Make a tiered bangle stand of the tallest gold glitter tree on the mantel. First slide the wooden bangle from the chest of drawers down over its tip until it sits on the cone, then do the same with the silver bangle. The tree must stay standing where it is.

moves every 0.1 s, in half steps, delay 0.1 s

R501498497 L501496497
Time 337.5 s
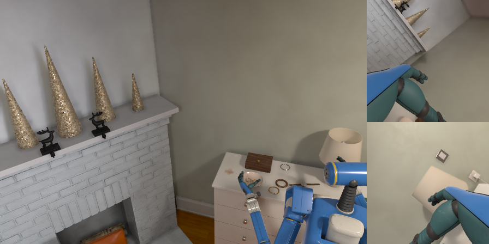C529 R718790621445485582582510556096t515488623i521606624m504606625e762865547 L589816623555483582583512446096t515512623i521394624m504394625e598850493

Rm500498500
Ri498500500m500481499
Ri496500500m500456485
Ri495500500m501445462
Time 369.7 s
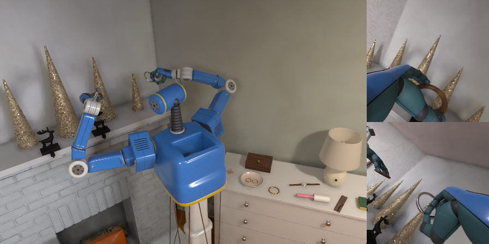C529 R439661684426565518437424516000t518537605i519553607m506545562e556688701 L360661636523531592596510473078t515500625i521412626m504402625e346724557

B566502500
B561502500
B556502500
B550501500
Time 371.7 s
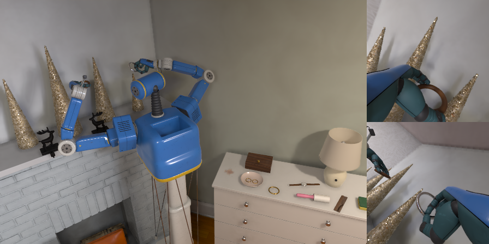C529 R409661730426565519437424516000t518537605i519553607m506545562e526689749 L329661682523531592596510472078t515500624i521412626m504402626e316724605

Lt500495501i500499500
Lt500494501m501506500e493504525
Lt500493501i500500501m501507500e487512546
L499502509i500501500e489510550
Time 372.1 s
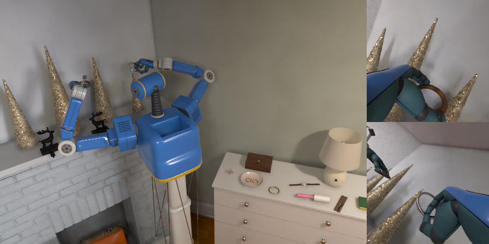C529 R409661729426565519437424516000t518537605i519553607m506545562e526689749 L330661681523531592596510473079t515501624i521412626m504402626e315724607

Le490508549
L498494507e493496538
R501502504 L495472506500498500500e497470505
L489446506502496499500
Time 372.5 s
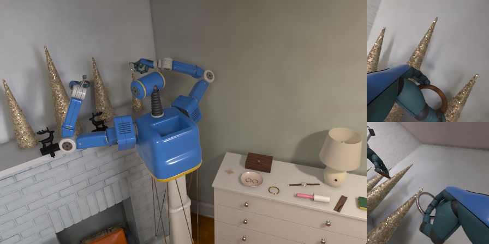C529 R409661730426565519437424516000t518537605i519553607m506545562e526689749 L329660682523531592596510472078t515500625i521413626m504402625e313726617

L483418505504494499500
L478400509504492501500
L476392512504490501500e523396467
L477394514506490500500e531400465
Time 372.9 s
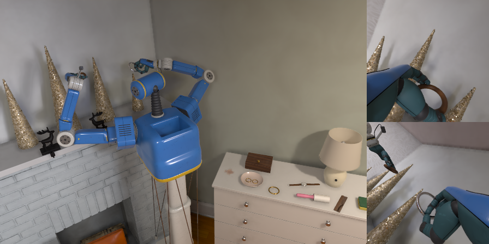C529 R409661729426565519437424516000t518537605i519553607m506545562e526689749 L325645683520530593597510476078t515500625i521413626m504402625e315710612

L479408513506490498500e531414473
Rt501509497i503486488 L481422512506492498500e523434493
L480424510506492500500
L477410514506490500500
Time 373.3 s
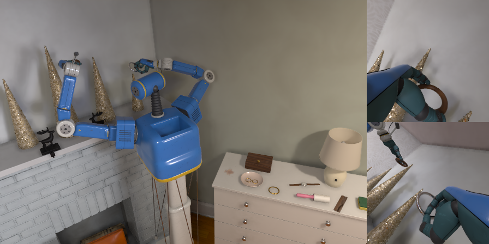C529 R409661729426565519437424516000t518537605i519553607m506545562e526689749 L321625684514527595598509483078t515500625i521413626m504402625e320692608

L472398517506488500500
L466394519506488500500
L457402522506490500500
L437426526506490500500
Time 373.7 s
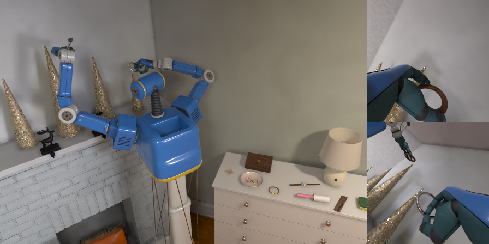C529 R409661729426565519437424516000t518537606i519553607m506545562e526689749 L315607685508523597599510490078t515500625i521412626m504402625e324678625

L415450529504492501500
L396482531
L393504532
L407510530
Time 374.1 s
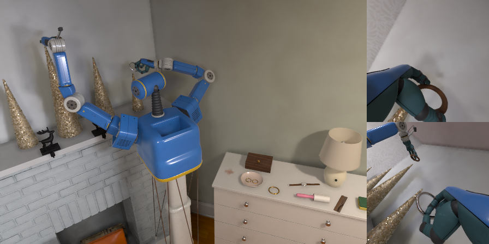C529 R410661730426565519437424516000t518537606i519553607m506545562e526689749 L298592691503521598599510495078t515500625i521412626m504402625e330668634

L430512524502498499500
L463528516
L488548508496500501500
L499566503486502502500
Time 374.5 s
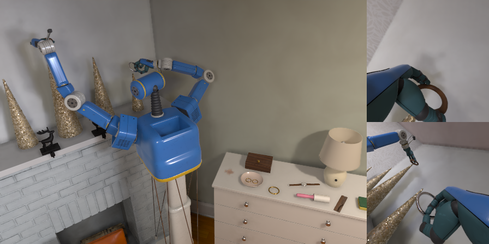C529 R409661730426565519437424516000t518537606i519553607m506545562e526689749 L283596696502520598599509496078t515500625i521412626m504402625e330669636

L499578503478504503500
L497584505471506503500
L497584509470508503500
L497584511470508503500
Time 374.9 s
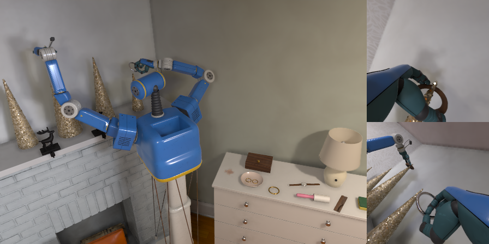C529 R409661729426565519437424516000t518537606i519553607m506545562e526689749 L283612696504534594599511492078t515500625i521412626m504402625e323679632

L497580511471508503500
L497572511475506502500
L498556507484504501500
L501532504492502501500e497512476
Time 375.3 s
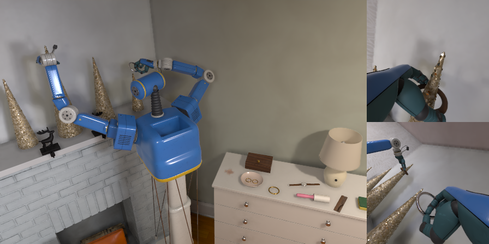C529 R409661730426565519437424516000t518537606i519553607m506545562e526689749 L282627696507550586598511486078t515500625i521412626m504402625e320685628

Le501500483
L501500504
hold
hold
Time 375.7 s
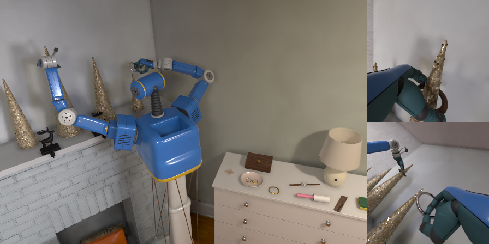C529 R409661729426565519437424516000t518537606i519553607m506545562e526689749 L282633696508555583598510484078t515500625i521412626m504402625e320687626

hold
L499502509
L499504511
L499506511
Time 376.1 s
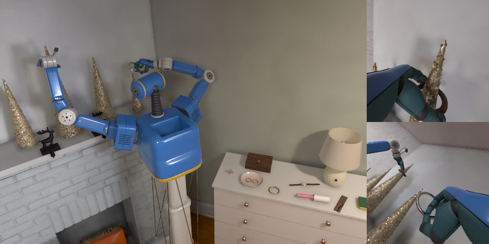C529 R409661730426565519437424516000t518537606i519553607m506545562e526689749 L282633697508555583598510484078t515500625i521412626m504402625e319687626

hold
hold
L499504504
L499520504
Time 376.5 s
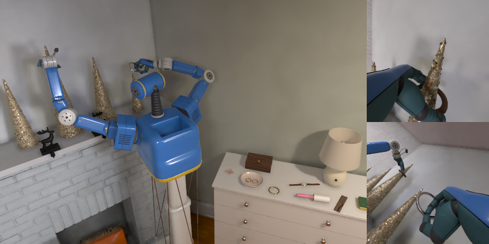C529 R409661729426565519437424516000t518537606i519553607m506545562e526689749 L282634697508555583598510484078t515500625i521412626m504402625e319687626

L499536503
L496548501
L496554501
L498548501
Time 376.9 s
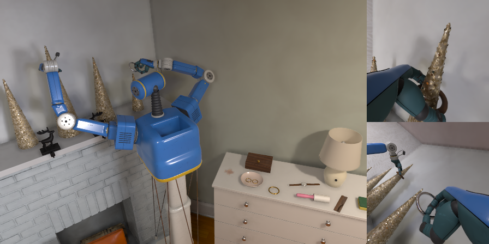C529 R409661730426565519437424516000t518537606i519553607m506545562e526689749 L282641697508555583598510484078t515500625i521412626m504402625e318692621

L501540502
L501530504
L502522506498502501500
L502512506
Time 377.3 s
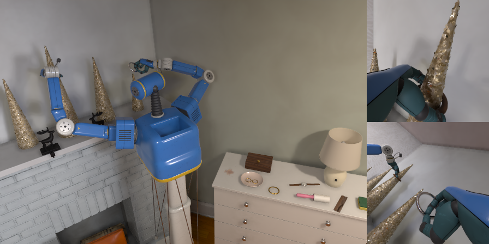C529 R409661729426565519437424516000t518537606i519553607m506545562e526689749 L281649697508555583598510484078t515500625i521412626m504402625e318697613

hold
hold
hold
hold
hold
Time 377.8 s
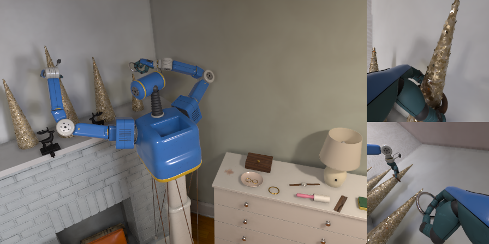C529 R409661730426565519437424516000t518537606i519553607m506545562e526689749 L281650697508555583598511483078t515500625i521412626m504402625e318697612

L501500504
L501500502
hold
hold
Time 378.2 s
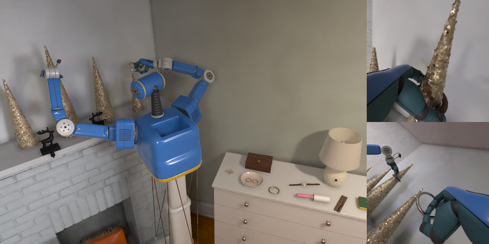C529 R409661730426565519437424516000t518537606i519553607m506545562e526689749 L281650697508555583598510483078t516500625i521412626m504402625e318697612

hold
hold
Lt500496500m500503500
Lt500501500m500501500
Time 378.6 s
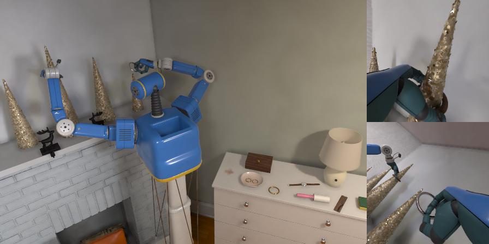C529 R409661730426565519437424516000t518537606i519553607m506545562e526689749 L281650697508555583598511483078t516500625i521412626m504402625e318697611

Lt500502500i500498500m500498500
Lt500504500i500495500m500496500
Lt500508499i500487500m500493500
Li500487499m500494500
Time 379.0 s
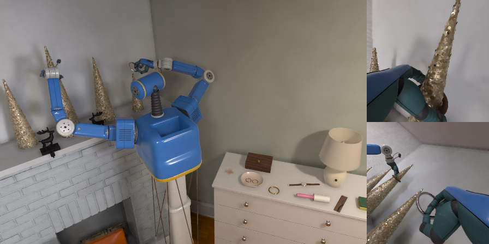C529 R409661729426565519437424516000t518537606i519553607m506545562e526689749 L281650696508555583598511483085t516503624i521409626m504398625e318697611

L500500506i500491499m500498500
Lt499502500m500501500
Lm500502500
hold
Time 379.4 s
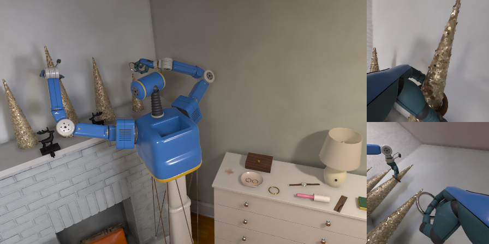C529 R409661729426565519437424516000t518537606i519553607m506545562e526689749 L281650696508555583598511483096t515510624i521396625m504395625e318697612

R491502499499498496500
R477504488498496488500
R466504479498492480500 L499498498t500502499i500498499m500498500
R461506477498490475500 L496496487
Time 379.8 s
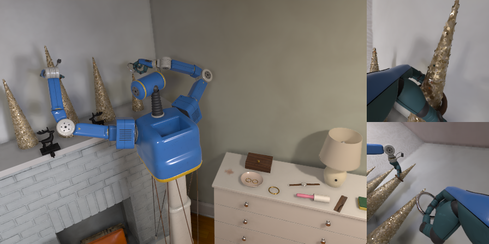C529 R406661727430569517432428515000t518537606i519553607m506545562e522687751 L282650696508555583598511483096t515510624i521396625m504396625e318697612

R461506477498490473500 L493490471
R464504478496490474500 L491482452e516488459
R466504477496490474500 L497474432t500501500
R470504478498490473500 L506466412
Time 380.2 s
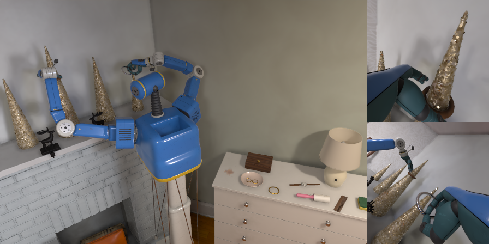C529 R398663722444582510419443511000t518537606i519553607m506545562e508681754 L280647688508555583598510483096t515512623i521399626m504394625e319696608

R472504479498490475500 L531470425500504500500
R473502481498490475500 L568482457497512499500
R470504484498490473500 L596498497494520500500t500495502i500502500m500505500e554468424
R468506485496490474500 L605508527494524500500i500502500e552468433
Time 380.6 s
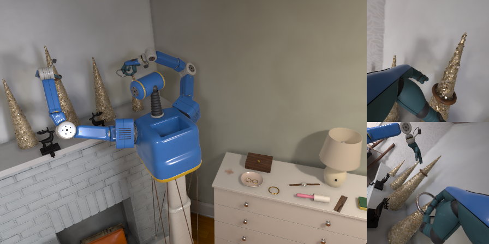C529 R392663716460591506409460505000t518537606i519553607m506545562e494676754 L290642674513556582597510478096t515512623i521399626m504394625e325692597

R468506485496492474500 L606514544493526498500m500505500e532482463
R465506484498492473500 L604516549492530496500t500496501m500504500e508496491
R460508481498490475500 L600518550492532496500t500497500i500496498e491506511
R457508478497490478500 L597516547493532498500t500499500i500493498m499500500e476514531
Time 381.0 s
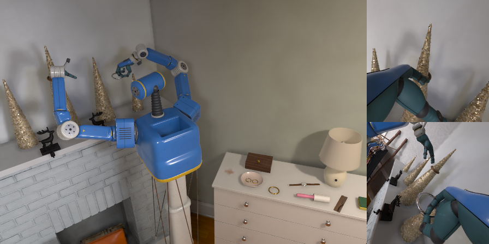C529 R386665711479598501402479499000t518537606i519553607m506545562e480670750 L313646681529560575591508459089t515507625i521405627m504400625e330689590

R467506481497494484500 L599516546493532498500t500496501i500495499m500501500e463520554
R484504495 L601516546493532498500t499500500m500501500
L605518546493532498500i500499499m500501500
L611514547493530498500t500501499
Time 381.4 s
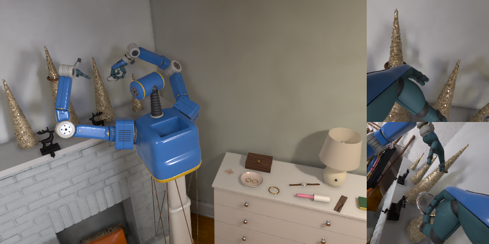C529 R380666707488599500401488496000t518537606i519553607m506545562e470668746 L333650689545562564579504439088t515504625i521400626m504402625e323692601

L614516548493526498500i500497499
R508500506 L611516547495522497500i500500499
L594516539497516499500
L570514528497510499500
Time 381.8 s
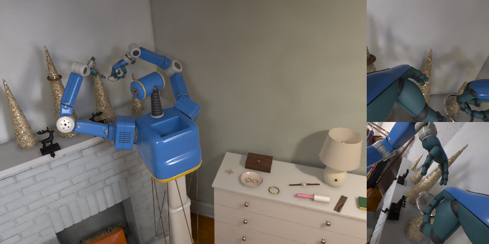C529 R381666707487599499401487496000t518537606i519553607m506545562e470668746 L357653697556564552567501426088t515505624i521401625m504402625e319692615

L541510518
L515504508
hold
hold
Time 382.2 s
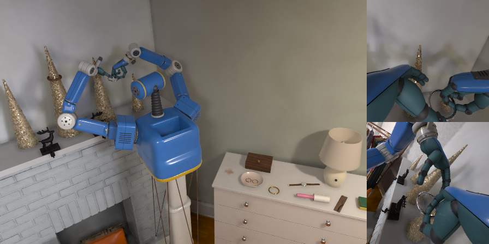C529 R381666707487599499401487496000t518537606i519553607m506545562e470668746 L365655700558564550565500424088t515505624i521402625m504402625e318691621

hold
hold
hold
R504502511 L505502509
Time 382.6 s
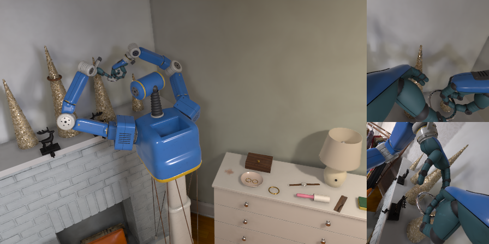C529 R381666707487599500401487496000t518537606i519553607m506545562e470668746 L364654699558564550565500424088t515505624i521402625m504402625e318691621

R502504514 L505502509
hold
hold
R499502504
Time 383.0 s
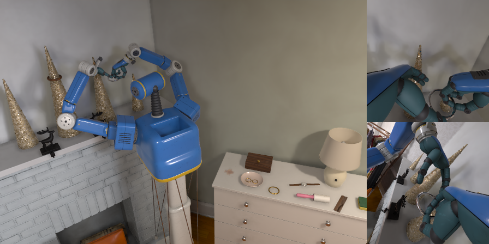C529 R381666708487599499401487496000t518537606i519553607m506545562e470668746 L365655700558564550565500424088t515505624i521402625m504402625e318691621

hold
L502502506
L510508512506502506500
R502502506 L523518518515506514500
L530528522521510519500
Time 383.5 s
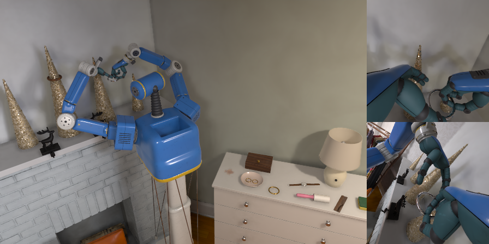C529 R381666708487599500401487496000t518537606i519553607m506545562e470668746 L366655700557564551565502424088t515505624i521402625m504402625e318691621

L531532524521510519500
L526528523514506512500
L521522521
L514514517
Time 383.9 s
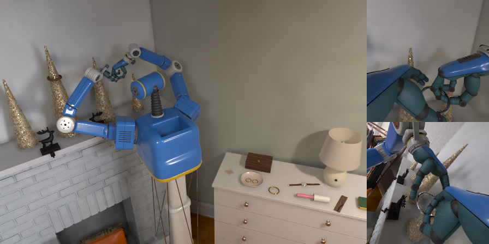C529 R381666708487599499401487496000t518537606i519553607m506545562e470668746 L371661704553564556559520422088t515505624i521402625m504402625e317695618

L506506511500502500500
L502502508
L502502506500500500500t500496500i500504500m500502500
Lt500491501i500508501m500507500
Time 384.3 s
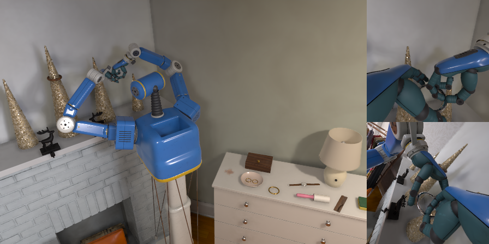C529 R381666708487599499401487496000t518537606i519553607m506545562e470668746 L373662706553564556558521421088t515505624i521402625m504402625e317695619

Lt500494501i500504501m500502500
Lt500495500i500505500m500505500
Lt500502500m500505500
hold
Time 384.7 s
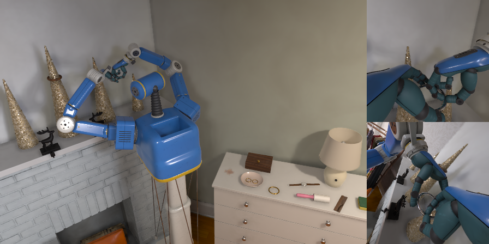C529 R381666708487599500401487496000t518537606i519553607m506545562e470668746 L373662705553564556558521422076t515499625i521408626m504406625e317695619

Li500503500m500501500
Lt500495500i500502500
Lt500492500i500503500m500501500
hold
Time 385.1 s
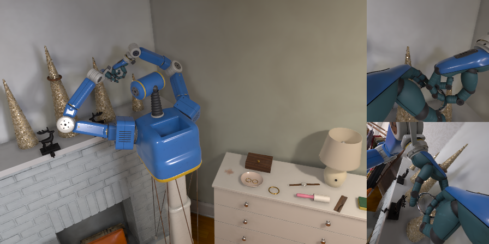C529 R381666708487599499401487496000t518537606i519553607m506545562e470668746 L373662706553564556559521422075t515500625i521411625m504409625e317695619

Li500504500m500503499
Lt500494500
Lm500504500
hold
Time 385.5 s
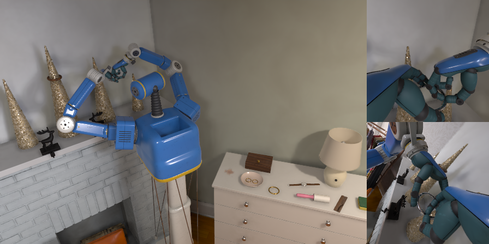C529 R381666708487599499401487496000t518537606i519553607m506545562e470668746 L373662706553564556558521422072t515498624i521412625m504410625e317695619

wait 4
L499500503
hold
hold
Rt501509497i503487489
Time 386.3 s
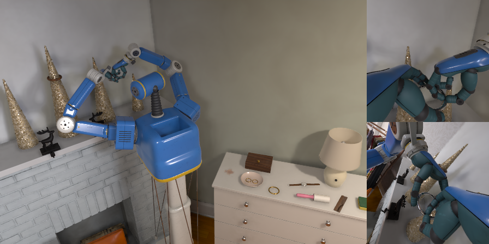C529 R381666708487599499401487496000t518537606i519553607m506545562e470668746 L373662705553564556558521422071t515498624i521412625m504410625e317695619

Rt500504499i501494496
Rt500499500i500501500
Rt500497500i500502500
Rt500495501i500504499
Rt500494501i499508499m500499504
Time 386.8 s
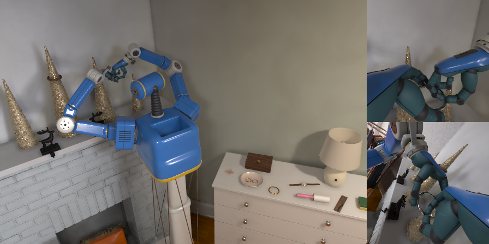C529 R381666708487599500401487496000t518535606i519555608m506545562e470668746 L373662705553564556558521422071t515497624i521413625m504410625e317695619

Rt500497500i499508500m500499506
Ri499504501m500500506
Ri499502501m500500506 L502502506
R502496506t500499500m500500505
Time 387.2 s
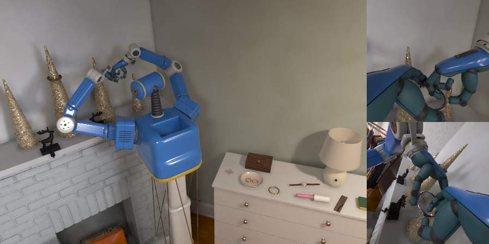C529 R381666708487599500401487496007t518531606i518563607m506544568e470668746 L373662705553564556558521422071t515497624i521413625m503410625e317695619

R504490505m500500502
R503484503m500500502
R503480503
R504476505
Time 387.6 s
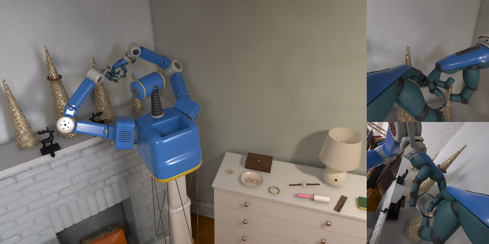C529 R381664708487599499401487496009t518530606i518564608m506544572e470667745 L373662705553564556558521422071t515497624i521413625m503410625e317695619

R506472505m500500501
R504478505
R502490506
Rm500500501
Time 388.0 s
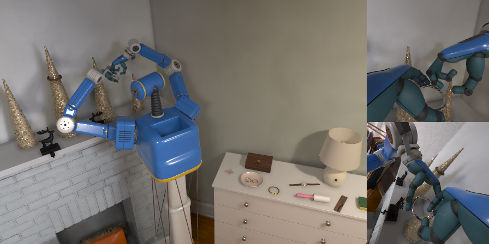C529 R382658708487599499401487496009t518530606i518564608m507544573e469665743 L373662705553564556558521422071t515497624i521413625m503410625e317695619

hold
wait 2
Lt499494500m502503499
R501502504
hold
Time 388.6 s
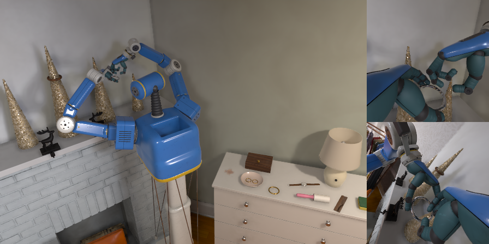C529 R382658708487599499401487496008t518530606i518564608m507544574e469665743 L373662705553564556558521422071t515497624i521413625m504410625e317695619

hold
R517502515501504508500t500498500i500502500 L487486500502496499500
R536504526502506518500t499494501i499506499e562510524 L473466496503492497500
R546506534502510527500i499505500 L461444489506488494500
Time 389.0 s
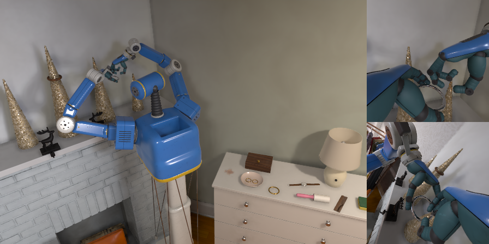C529 R383658709485599500401485497009t518530606i518564608m507544574e470665744 L371661705553563557559521422071t514497624i521413625m505409625e317695618

R551506534503510530500t500496500 L453430485510484491500
R550506532503512530500i500501500 L448422481512478490500t501495501m500504500
R545506530501512531500 L441420481513476488500
R538508528501512531500 L439422480515474487500
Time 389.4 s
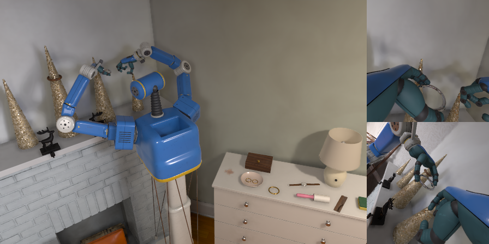C529 R392659715465594504406465504017t517524607i517569608m507544574e488671751 L361647701549556567569522431071t514497624i521413625m505409625e319692616

R536508526503512530500 L435422481517472486500
R536508526503510530500 L435422481517472486500
R538508528503510530500 L438424482516472484500
R541508531503512530500e588530487 L439424486516470484500
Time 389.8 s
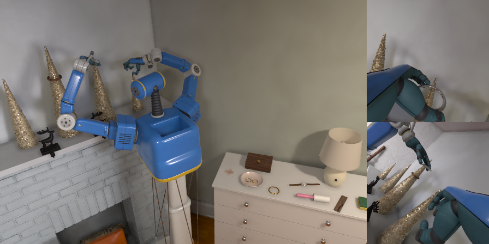C529 R399660720445583510418444510017t517524606i517569608m507544574e504679753 L347629696540543581583521448071t515497625i521413625m504409625e320688616

R544508532503512530500e590528478 L440424490517470486500
R546510532502510527500e586530473 L439424494517472486500
R541510529501508523500e576526469 L436424497517472486500
R523506520 L430426503517472486500
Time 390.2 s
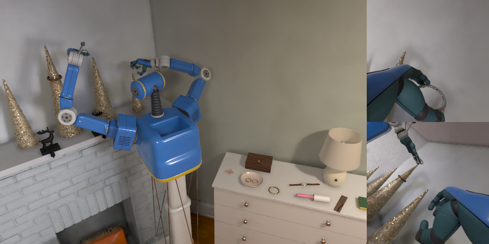C529 R407660726430569517433427515017t517524606i517569608m507544574e522686750 L333612693526529592594516469071t515497625i521413625m504409625e323681621

R506504511499502504500 L425432507515474489500
R495502506500500500500 L415442510513478489500
L405452511512480490500
L399470513508486493500
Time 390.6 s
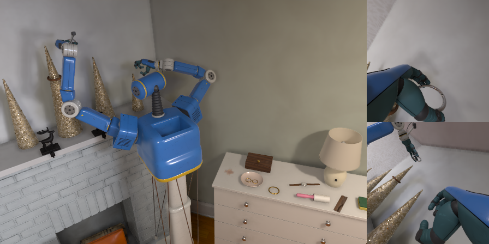C529 R411661728426564519438423516017t517524606i517569608m507544574e528688748 L318597693511517598599510488071t515497625i521413625m504409625e326673628

R497502503 L395486512505492496500t502494500i499502500
L394502510504496499500
L401508511
L417508510
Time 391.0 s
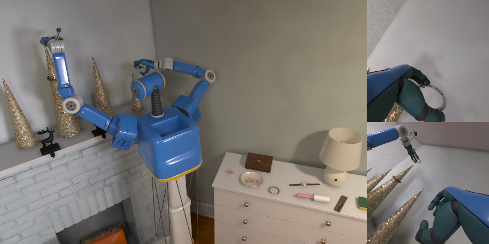C529 R410661728426565519437424516017t517524606i517569608m507544574e528688748 L296593695505513599600506494071t516497624i521413625m504409625e328670632

L440508509t499495500
L469522508498498501500e491512484
L490540507496500501500e478532469
L497560505488502502500
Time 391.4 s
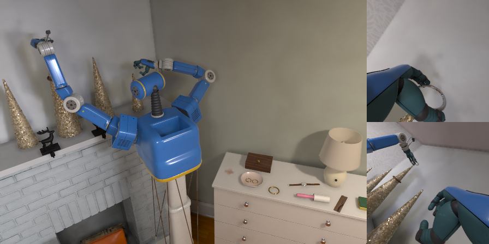C529 R410661728426565519437424516017t517524606i517569608m507544574e528688748 L282595696504513599600506495071t516497624i521413625m504409625e328670634

L497574503478504503500
L495578506471506503500
L494578508470508503500
L496578508470508503500
